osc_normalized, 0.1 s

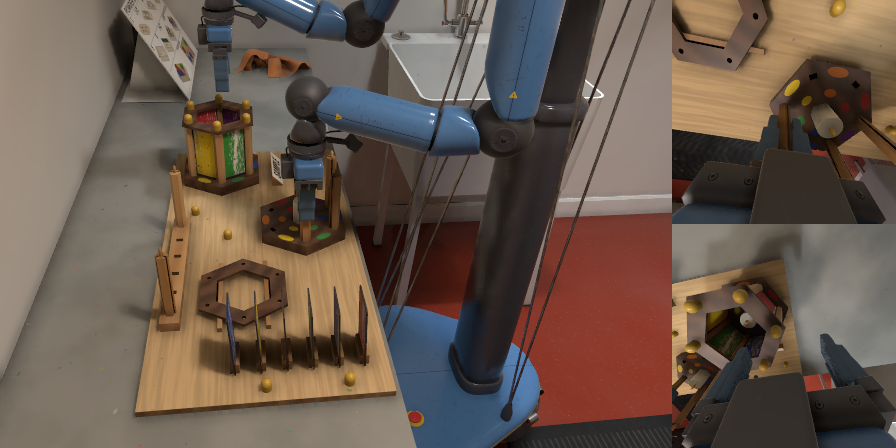R 522 -254 215, 0 0 -100, 0 -100 0, 94. L 366 121 101, 0 0 -100, 0 -100 0, 17. Base. Camera 458 1041 726, -13 -81 -58, -99 13 4

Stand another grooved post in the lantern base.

[0.000, 0.000, 0.000, 0.000, 0.000, 0.000, -1.00, 0.000, 0.000, 0.000, 0.000, 0.000, 0.000, 0.31, 0.000, 0.000, 0.000]
